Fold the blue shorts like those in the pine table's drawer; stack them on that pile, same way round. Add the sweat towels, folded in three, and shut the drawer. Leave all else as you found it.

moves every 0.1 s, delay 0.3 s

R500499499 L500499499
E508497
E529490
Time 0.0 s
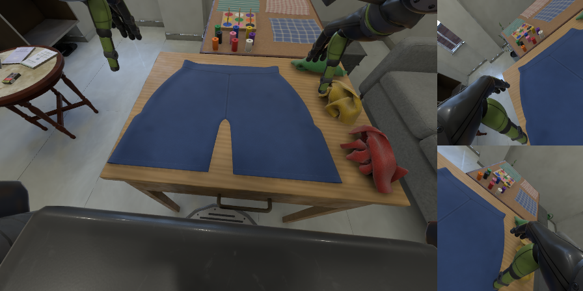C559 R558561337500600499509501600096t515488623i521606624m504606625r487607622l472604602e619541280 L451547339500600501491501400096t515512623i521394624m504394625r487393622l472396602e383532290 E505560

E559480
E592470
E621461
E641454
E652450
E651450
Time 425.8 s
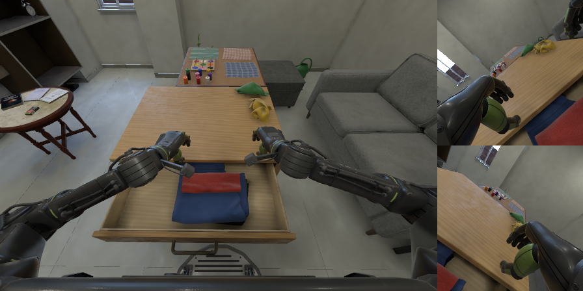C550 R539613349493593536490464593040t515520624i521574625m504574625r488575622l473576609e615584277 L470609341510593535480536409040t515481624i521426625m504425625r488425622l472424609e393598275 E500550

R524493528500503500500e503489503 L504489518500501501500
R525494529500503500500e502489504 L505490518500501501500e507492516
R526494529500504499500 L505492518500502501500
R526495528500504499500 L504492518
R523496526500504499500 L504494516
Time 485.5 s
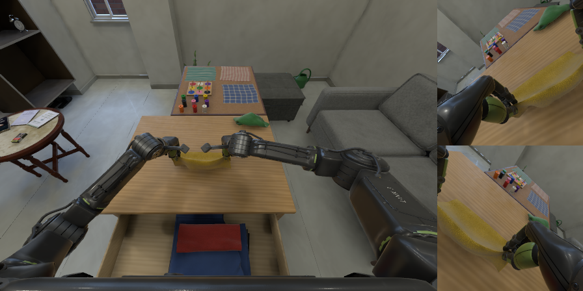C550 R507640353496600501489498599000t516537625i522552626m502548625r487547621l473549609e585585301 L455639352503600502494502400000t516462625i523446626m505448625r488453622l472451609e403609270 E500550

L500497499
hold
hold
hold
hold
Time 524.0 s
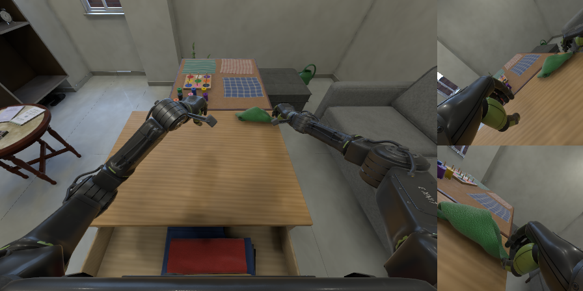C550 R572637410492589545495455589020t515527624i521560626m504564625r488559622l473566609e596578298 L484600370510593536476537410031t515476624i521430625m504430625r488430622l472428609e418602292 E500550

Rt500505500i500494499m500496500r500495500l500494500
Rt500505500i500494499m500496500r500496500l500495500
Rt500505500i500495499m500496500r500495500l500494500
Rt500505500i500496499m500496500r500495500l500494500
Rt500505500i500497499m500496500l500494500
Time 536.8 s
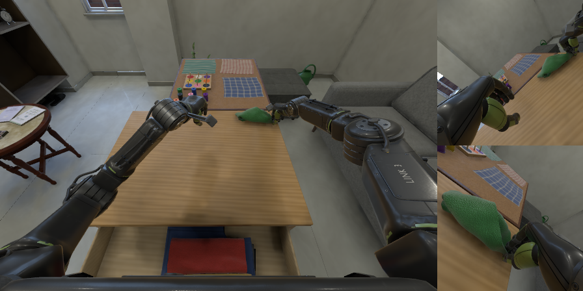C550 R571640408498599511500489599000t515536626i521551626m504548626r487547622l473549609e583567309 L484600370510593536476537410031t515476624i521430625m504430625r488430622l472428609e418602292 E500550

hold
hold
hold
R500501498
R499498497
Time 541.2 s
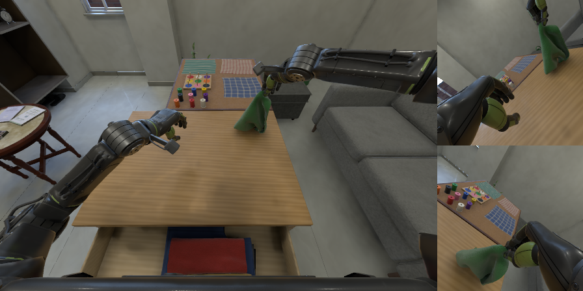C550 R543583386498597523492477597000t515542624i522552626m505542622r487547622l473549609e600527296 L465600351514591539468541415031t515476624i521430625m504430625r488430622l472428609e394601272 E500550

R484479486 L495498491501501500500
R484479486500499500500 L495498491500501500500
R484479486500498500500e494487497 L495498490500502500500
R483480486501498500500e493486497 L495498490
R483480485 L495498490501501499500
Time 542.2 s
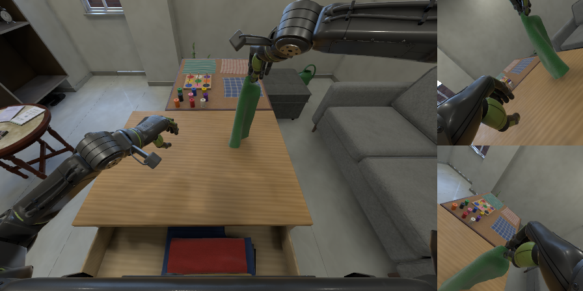C550 R525562372497597525488475596000t515542624i522552626m505542622r487547622l473549609e594514294 L460598341517590540465544417031t515476624i521430625m504430625r488430622l472428609e385597262 E500550

R487486488 L498498492
R490490491 L499499494
R493492493 L499499496
hold
R500497498500499500500 L501499498500501500500
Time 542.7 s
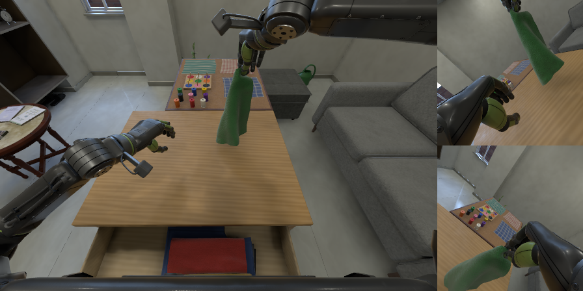C550 R516553366496597526486474596000t515542624i522552626m505542622r487547622l473549609e591510294 L458598337519589541463545419031t515476624i521430625m504430625r488430622l472428609e381594257 E500550

R501499499
hold
hold
hold
R502499499 L501498499
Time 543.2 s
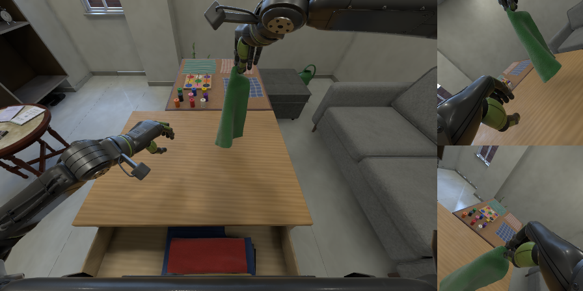C550 R515552364496597525485474595000t515542624i522552626m505542622r487547622l473549609e590510294 L458598337519589541463545419031t515476624i521430625m504430625r488430622l472428609e381594256 E500550

R503499499
hold
hold
hold
L501499500
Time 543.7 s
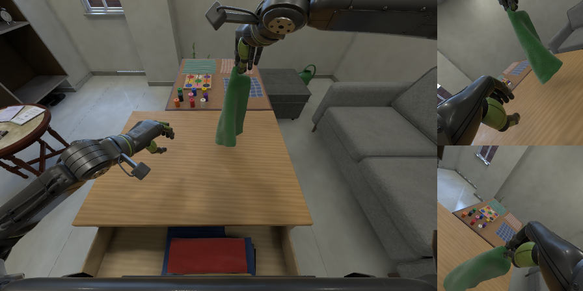C550 R515552365496597525485474596000t515542624i522552626m505542622r487547622l473549609e590510293 L458598337519589541463545419031t515476624i521430625m504430625r488430622l472428609e381594257 E500550

hold
L501499499
hold
hold
hold
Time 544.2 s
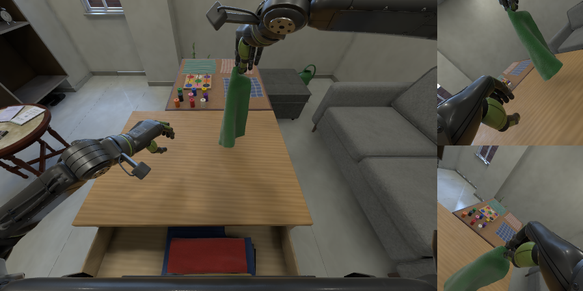C550 R515552365496597525485474596000t515542624i522552626m505542622r487547622l473549609e590510293 L458598337519589541463545419031t515476624i521430625m504430625r488430622l472428609e381594257 E500550

hold
hold
hold
hold
hold
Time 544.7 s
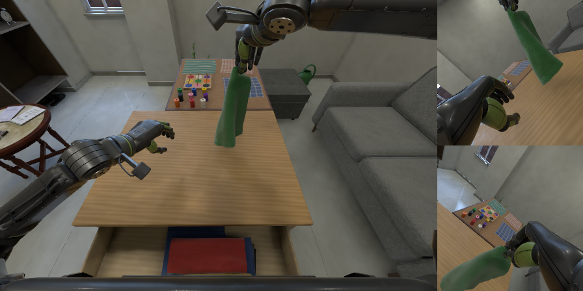C550 R515552365496597525485474596000t515542624i522552626m505542622r487547622l473549609e590510293 L458598337519589541463545419031t515476624i521430625m504430625r488430622l472428609e381594257 E500550

hold
hold
hold
hold
hold
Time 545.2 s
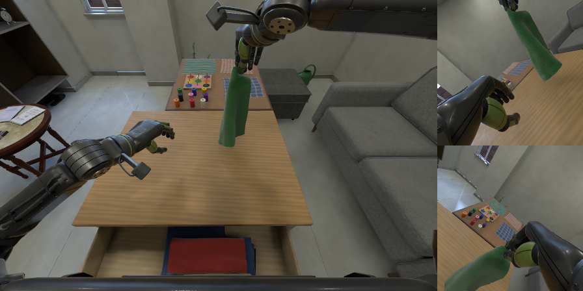C550 R515552365496597525485474596000t515542624i522552626m505542622r487547622l473549609e590510293 L458598337519589541463545419031t515476624i521430625m504430625r488430622l472428609e381594257 E500550

hold
hold
hold
hold
hold
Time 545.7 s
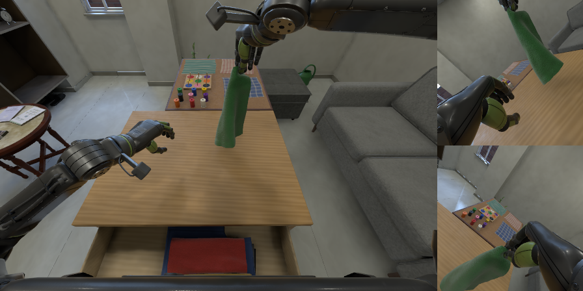C550 R515552365496597525485474596000t515542624i522552626m505542622r487547622l473549609e590510293 L458598337519589541463545419031t515476624i521430625m504430625r488430622l472428609e381594257 E500550

hold
hold
hold
hold
hold
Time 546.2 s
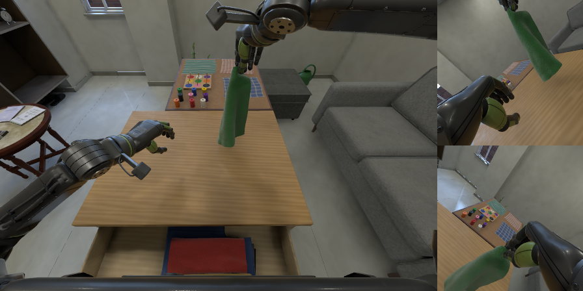C550 R515552365496597525485474596000t515542624i522552626m505542622r487547622l473549609e590510293 L458598337519589541463545419031t515476624i521430625m504430625r488430622l472428609e381594257 E500550

hold
hold
hold
hold
hold
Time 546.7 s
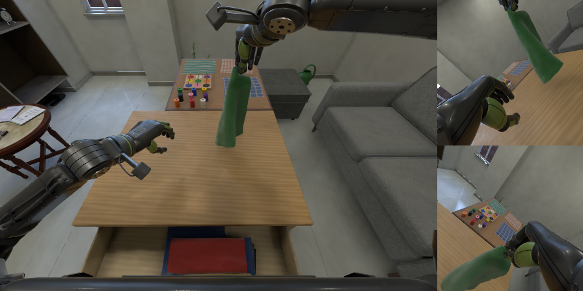C550 R515552365496597525485474596000t515542624i522552626m505542622r487547622l473549609e590510293 L458598337519589541463545419031t515476624i521430625m504430625r488430622l472428609e381594257 E500550

hold
hold
hold
hold
hold
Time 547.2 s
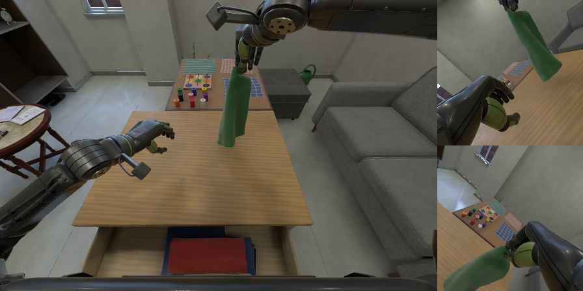C550 R515552365496597525485474596000t515542624i522552626m505542622r487547622l473549609e590510293 L458598337519589541463545419031t515476624i521430625m504430625r488430622l472428609e381594257 E500550

hold
hold
hold
hold
hold
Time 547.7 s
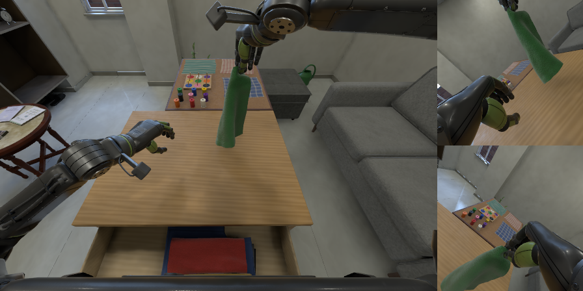C550 R515552365496597525485474596000t515542624i522552626m505542622r487547622l473549609e590510293 L458598337519589541463545419031t515476624i521430625m504430625r488430622l472428609e381594257 E500550

hold
hold
hold
hold
hold
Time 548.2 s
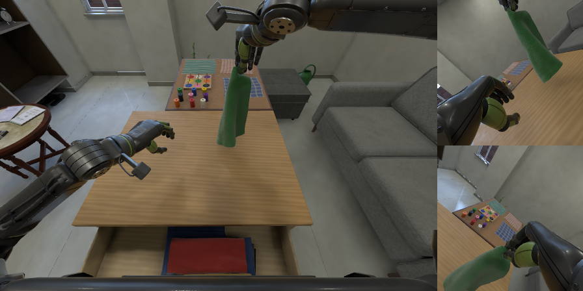C550 R515552365496597525485474596000t515542624i522552626m505542622r487547622l473549609e590510293 L458598337519589541463545419031t515476624i521430625m504430625r488430622l472428609e381594257 E500550

hold
hold
hold
hold
hold
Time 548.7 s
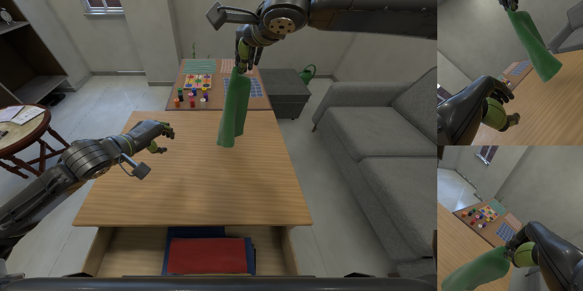C550 R515552365496597525485474596000t515542624i522552626m505542622r487547622l473549609e590510293 L458598337519589541463545419031t515476624i521430625m504430625r488430622l472428609e381594257 E500550

hold
hold
hold
hold
hold
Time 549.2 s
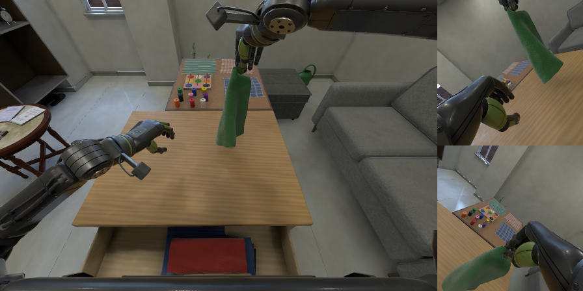C550 R515552365496597525485474596000t515542624i522552626m505542622r487547622l473549609e590510293 L458598337519589541463545419031t515476624i521430625m504430625r488430622l472428609e381594257 E500550

hold
hold
hold
R500499499500498500500e501498498 L501499499500499499500
R500499499500494500500 L500499500499498497500
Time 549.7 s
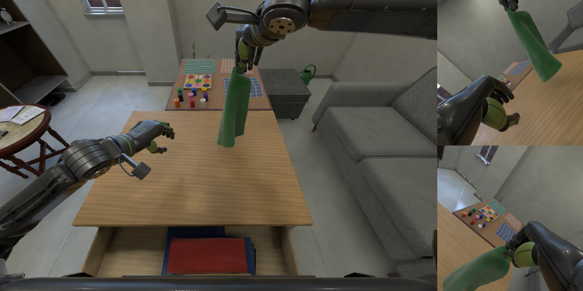C550 R515552365496597525485474596000t515542624i522552626m505542622r487547622l473549609e590510293 L458598337519589541463545419031t515476624i521430625m504430625r488430622l472428609e381594257 E500550

R499498499501490500500 L500498501498497495500
R498498498501488500500 L500498501497497494500
R498499498500487500500 L500498501497496493500
R498499498500486500500 L500499501497496493500
R498499498500486501500 L500499502497496493500
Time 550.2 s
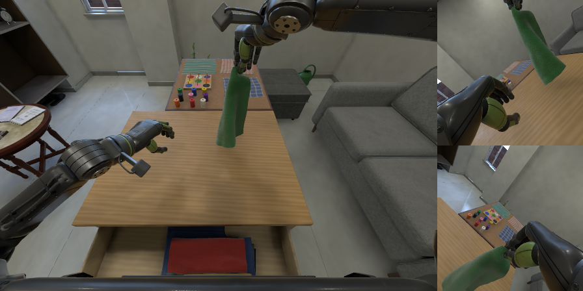C550 R514552364493597525473474593000t515542624i522551626m505542622r487547622l473549609e593511293 L458597337524589539469545416031t515476624i521430625m504430625r488430622l472428609e381595256 E500550

R498498498500486501500 L500499502498496493500
R498499498500486500500 L500499501498496493500
R497498497500487500500e505507501 L500499501497496493500
R497499497500487500500 L500498501497496493500
R497499498501486501500 L500498501497496492500
